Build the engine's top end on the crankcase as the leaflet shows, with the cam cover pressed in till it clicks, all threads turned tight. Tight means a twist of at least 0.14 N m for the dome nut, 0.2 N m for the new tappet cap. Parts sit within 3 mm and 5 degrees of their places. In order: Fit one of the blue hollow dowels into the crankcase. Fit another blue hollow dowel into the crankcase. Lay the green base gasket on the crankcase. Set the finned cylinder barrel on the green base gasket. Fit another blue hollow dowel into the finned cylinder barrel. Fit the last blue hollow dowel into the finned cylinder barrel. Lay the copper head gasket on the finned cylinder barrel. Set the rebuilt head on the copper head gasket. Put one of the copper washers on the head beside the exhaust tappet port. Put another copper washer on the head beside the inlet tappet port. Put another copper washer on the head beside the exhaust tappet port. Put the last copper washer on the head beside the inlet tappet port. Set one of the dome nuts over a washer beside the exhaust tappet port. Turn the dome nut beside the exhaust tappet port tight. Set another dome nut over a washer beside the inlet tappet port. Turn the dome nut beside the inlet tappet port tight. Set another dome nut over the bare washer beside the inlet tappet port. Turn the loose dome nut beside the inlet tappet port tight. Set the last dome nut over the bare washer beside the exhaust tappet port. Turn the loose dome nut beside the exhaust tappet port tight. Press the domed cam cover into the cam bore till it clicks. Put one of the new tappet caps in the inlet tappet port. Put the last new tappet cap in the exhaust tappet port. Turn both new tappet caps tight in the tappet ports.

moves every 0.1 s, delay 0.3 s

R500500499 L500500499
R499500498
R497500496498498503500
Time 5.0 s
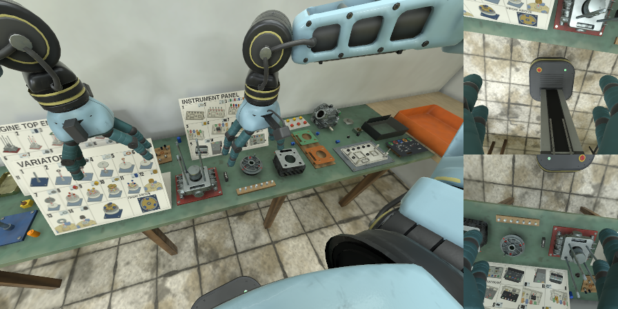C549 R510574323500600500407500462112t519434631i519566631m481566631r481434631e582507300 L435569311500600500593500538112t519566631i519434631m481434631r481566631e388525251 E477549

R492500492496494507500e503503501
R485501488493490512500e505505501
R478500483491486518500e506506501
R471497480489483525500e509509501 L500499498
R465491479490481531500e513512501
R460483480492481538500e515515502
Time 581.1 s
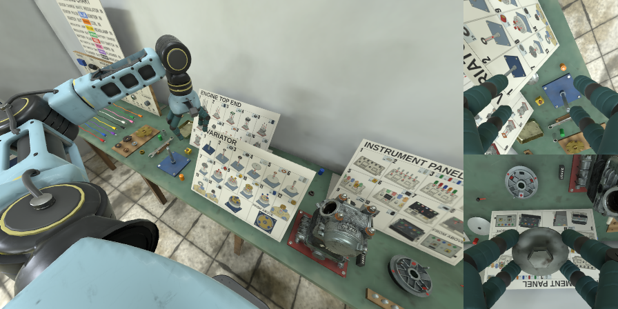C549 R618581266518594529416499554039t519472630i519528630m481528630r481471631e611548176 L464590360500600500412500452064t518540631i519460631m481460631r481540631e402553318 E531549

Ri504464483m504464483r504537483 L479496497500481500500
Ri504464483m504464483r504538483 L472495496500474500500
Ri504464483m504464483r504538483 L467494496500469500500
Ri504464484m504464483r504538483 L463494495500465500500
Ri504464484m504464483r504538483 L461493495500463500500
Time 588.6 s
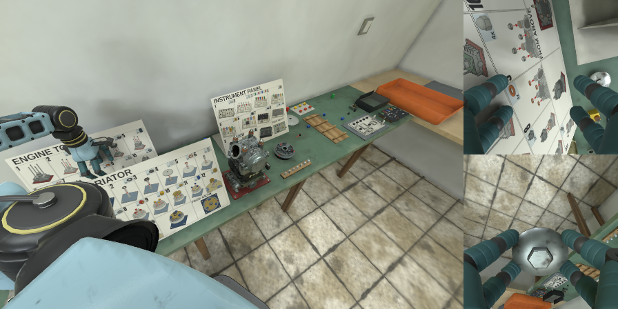C549 R618581266518594529416499553039t519472630i519528630m481528630r481471631e611547176 L379626348499600501523502403064t518540631i519460631m481462631r481540631e381543276 E531549

Ri506464483m506464483r506538482 L487555509m500483501
Ri506464483m506464483r506538482 L486552512499502499500i500489501m500474503
Ri506464483m506464483r506538482 L494509507498500499500t500496500i500490501r500496500
Ri506464483m506464483r506538482 L495507506499500499500i500488502m500468503 B500500500
Ri506464483m506464483r506538482 Li500486502m500464503
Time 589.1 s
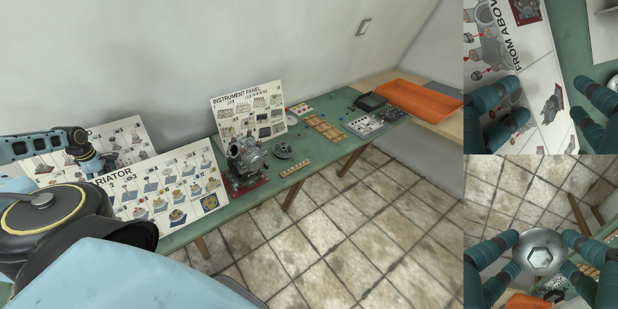C548 R617582267517594530416498554039t519472630i519528630m481528630r481471631e608548180 L372642351498600503520503402054t518540631i519470630m481480628r481540631e380548288 E531549

Ri506464483m506464483r506538482 Li500484502m500460502
Ri506464483m506464483r506538482 Li500483502m500457501
Ri506464483m506464483r506538482 Lt500502500i500479501m500451499r500502500
Ri506464483m506464483r506538482 L496507507t500504500i500476500m500447496r500504500
Ri506464483m506464483r506538482 L496506506i500475500m500445495
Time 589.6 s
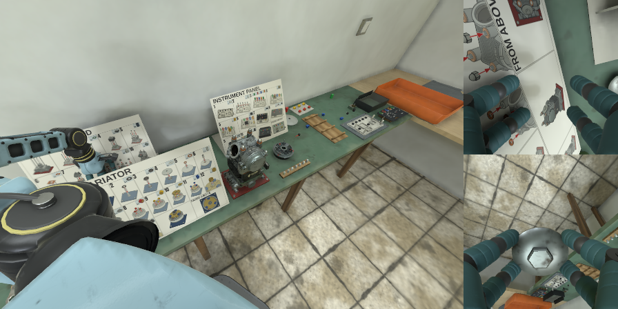C548 R617581267518594529416499554039t519472630i519528630m481528630r481471631e609547178 L373642350498600504520504402049t518536631i519471630m481481628r481537631e380547285 E531549

Ri506464483m506464483r506538482 L497505504i500475499m500444493
Ri506464483m506464483r506538482 L498503501498500499500i500476498m500446491r500501500
R497499506i506464483m506464483r506538482 L499500498497501498500i500478498m500448490
Ri506464483m506464483r506538482 L500495495496503498500m500450489
Ri506464483m506464483r506538482 L499490492496508497500
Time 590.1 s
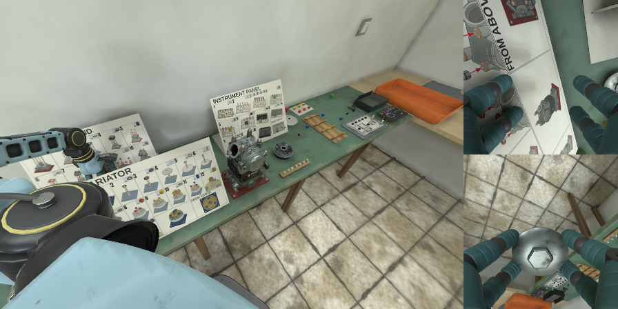C548 R617581267518594530416499554039t519472630i519528630m481528630r481471631e609547179 L373641349498600503520504402061t518540631i519462631m481471630r481540631e380547285 E531549

Ri506464483m506464483r506538482 L498486491496514496500i500494499
Ri506464483m506464483r506538482 L494483491496522496500i500511501m500467490
Ri506464483m506464483r506538482 L490481492497529496500i500516501m500477492
Ri506464483m506464483r506538482 L485482493498535495500i500516501m500490496
Ri506464483m506464483r506538482 L482483494498538494500m500502501
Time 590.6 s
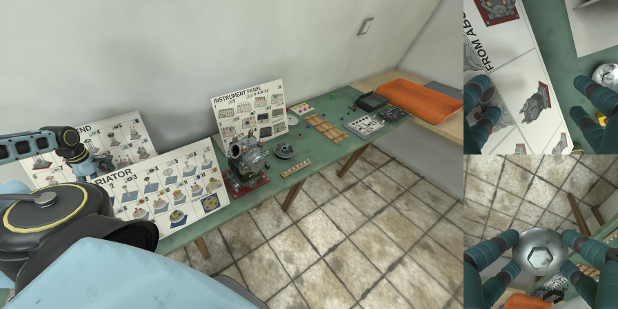C548 R618581266518594529415499553039t519472630i519528630m481528630r481471631e611547176 L374636342501600499509499400082t518540631i519442630m481440628r481540631e381543276 E531549

Ri506464483m506464483r506538482 L480486493499540495500m500509504
Rt498521494i506464483m506464483r506538482 L481489493500541495500m500521506
Ri506464483m506464483r506538482 L484493490502542496500m500527506
Ri506464483m506464483r506538482 L487497488503542497500i500501500m500524504
Ri506464483m506463483r506538482 L491502484503542498500e499505487
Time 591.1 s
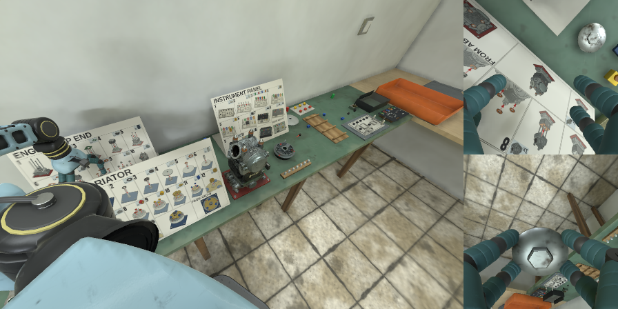C549 R618581266518594529416499554039t519472630i519528630m481528630r481471631e611547176 L368630339506600495461498408065t518540631i519459631m481430625r481540631e381543273 E531549

Ri506464483m506463482r506538481 L495506481504541498500e499507483
Ri506464483m506463482r506538481 L501510478504541499500m500504500
Ri506464483m506463482r506538481 L505513476505541500500
Ri506463482m506463482r506539481 L508515476505542500500
Ri506463482m506463482r506539481 L510516476504542500500
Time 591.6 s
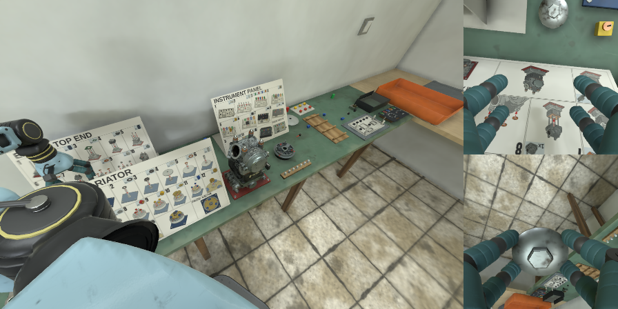C549 R618581266518594529416499554040t519472630i519528630m481528630r481471631e611548176 L363629333508600495413504450064t518540631i519460631m481458631r481540631e380546269 E531549

Ri506463482m506463482r506539481 L511518476504541500500
Rt499522494i506463482m506463482r506539481 L512520476503541500500
Ri506463482m506463482r506539481 L512523478503541500500
Ri506463482m506463482r506539481 L513525479503542500500e501499494
Ri506463482m506463482r506539481 L512528481503541499500e500494502
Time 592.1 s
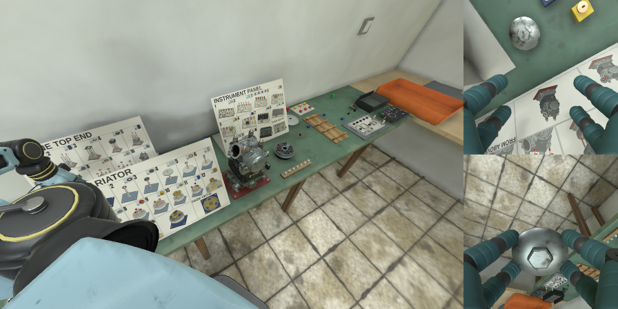C549 R618581266518594529416500554040t519472630i519527630m481528630r481471630e611547176 L366636323505600498401505513064t518540631i519460631m481460631r481540631e381546259 E531549

Rt498521494i506464483m506464483r506538482 L511529482503539500500e500491506
Ri506464483m506464483r506538482 L509527485503534500500e499498507
Ri506465483m506464483r506538482 L508522488502529500500
Ri506465483m506464483r506538482 L506516491501521500500
Ri506464483m506464483r506538482 L504511494501514500500
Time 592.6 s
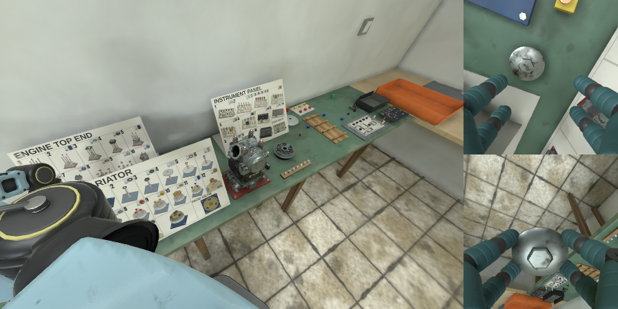C549 R618581266518594529416499554040t519472630i519527630m481528630r481471630e611548176 L371648314505600499428504570064t518540631i519460631m481460631r481540631e381545257 E531549

Ri506464483m506464483r506538482 L502506496501508500500
Ri506464483m506464483r506538482
Ri506464483m506464483r506538482
Ri506464483m506464483r506538482
Ri506464483m506464483r506538482
